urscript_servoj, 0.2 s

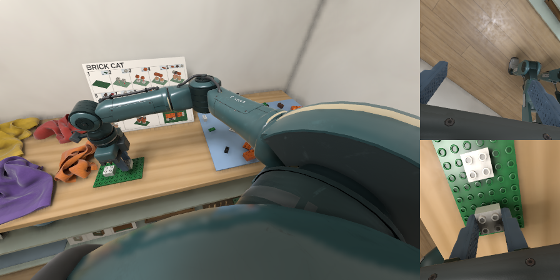R joints 83 16 -90 79 83 -87 4, 503 -37 45, 0 -1 -100, 86 -51 1, 31. L joints 19 103 -6 108 106 -99 16, 336 469 225, 0 0 -100, 0 -100 0, 110. Torso joints 355. Base. Head -44 46. Camera 87 -56 463, 50 -48 -72, -69 -72 0
servoj([1.4443, 0.2773, -1.5688, 1.3846, 1.4523, -1.5214, 0.0782]) # right
rq_move(184) # right
servoj([0.3367, 1.7955, -0.1020, 1.8771, 1.8487, -1.7321, 0.2784]) # left
rq_move(0) # left
set_torso([0.355])
set_base([0.000, 0.000, 0.0000])
set_head([-0.7666, 0.8065])

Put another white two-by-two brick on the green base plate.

servoj([1.4323, 0.2790, -1.5772, 1.3816, 1.4420, -1.5048, 0.0743]) # right
rq_move(254) # right
servoj([0.3399, 1.7949, -0.1068, 1.8773, 1.8479, -1.7308, 0.2779]) # left
set_base([0.000, 0.000, -0.0001])
set_head([-0.7646, 0.8058])
